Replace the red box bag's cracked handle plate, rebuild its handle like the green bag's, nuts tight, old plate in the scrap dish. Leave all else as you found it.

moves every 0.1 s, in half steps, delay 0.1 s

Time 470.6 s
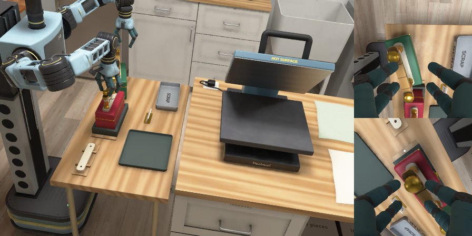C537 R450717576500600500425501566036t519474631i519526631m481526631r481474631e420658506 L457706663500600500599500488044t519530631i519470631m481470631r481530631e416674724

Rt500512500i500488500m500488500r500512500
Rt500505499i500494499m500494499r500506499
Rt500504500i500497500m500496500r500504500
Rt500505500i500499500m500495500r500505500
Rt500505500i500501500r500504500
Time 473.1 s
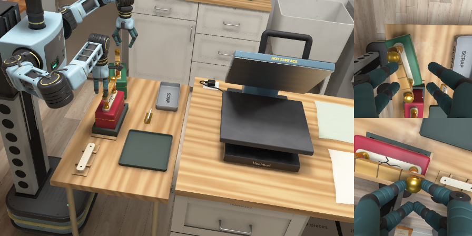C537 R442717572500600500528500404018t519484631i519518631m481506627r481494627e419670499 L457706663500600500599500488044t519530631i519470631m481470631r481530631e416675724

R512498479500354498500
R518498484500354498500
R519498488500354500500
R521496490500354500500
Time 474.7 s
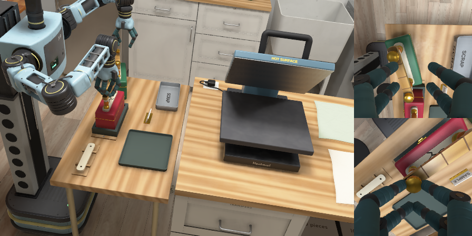C537 R450716569500600500569500572018t519484631i519518631m481506627r481494627e421677500 L457706663500600500599500488044t519530631i519470631m481470631r481530631e416674724

R498490500
hold
hold
hold
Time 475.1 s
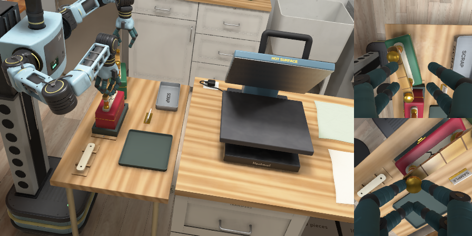C537 R450715569500600500569500572018t519484631i519518631m481506627r481494627e421676500 L457706663500600500599500488044t519530631i519470631m481470631r481530631e416674724

hold
R498488498i501475489m500488494r500512494
R498478496
R505470488500512500500
R514470477500526500500
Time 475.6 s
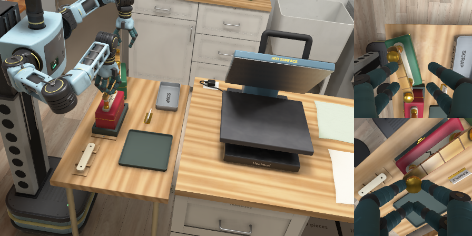C537 R450713569500600500569500572018t519484631i519518631m481506627r481495627e421675500 L457706663500600500599500488044t519530631i519470631m481470631r481530631e416674724

R530480459500548500500
R543494444500568500500
R554512439500584500500
R557526445500592500500e487504487
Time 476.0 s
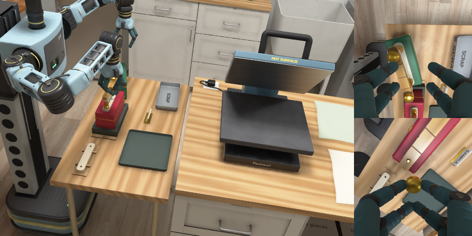C537 R456710562499600500588500548018t519484631i519518631m481506627r481495627e419674499 L457706663500600500599500488044t519530631i519470631m481470631r481530631e416674724

R558540459500594498500
R559552473498594498500
R558562483498594498500
R559568489498596498500
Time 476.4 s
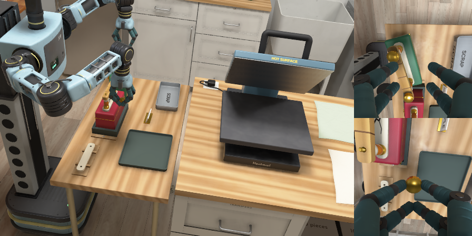C537 R467717555499600500600501493018t519484631i519518631m481506627r481495627e418676497 L457706663500600500599500488044t519530631i519470631m481470631r481530631e416675724

R559570493500596498500
R561570496500596498500
R562570500500596498500
R564570502500596498500
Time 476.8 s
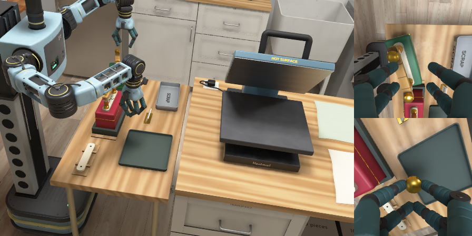C537 R477729554499600500580501440018t519484631i519518631m481506627r481495627e422680501 L457706663500600500599500488044t519530631i519470631m481470631r481530631e416675724

R564570502498594498500
R566572502498594498500
R568572504498594498500
R568574506500592496500
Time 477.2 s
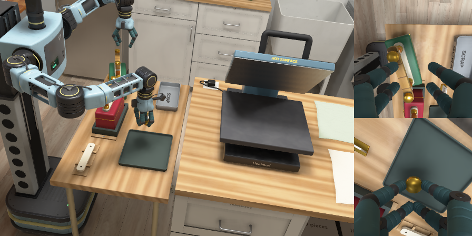C537 R489742554498600500534500406018t519484631i519518631m481506627r481495627e427685507 L457706663500600500599500488044t519530631i519470631m481470631r481530631e416675724

R556580505500576496500
R540584504500554496500
R522576502498530498500
R508564503
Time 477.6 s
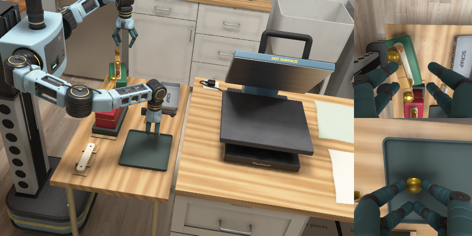C537 R499756555499600500492500400018t519484631i519518631m481506627r481495627e432691516 L457706663500600500599500488044t519530631i519470631m481470631r481530631e416675724

R500544502500504498500
R498530500
R498516500i501474488m500487493
hold
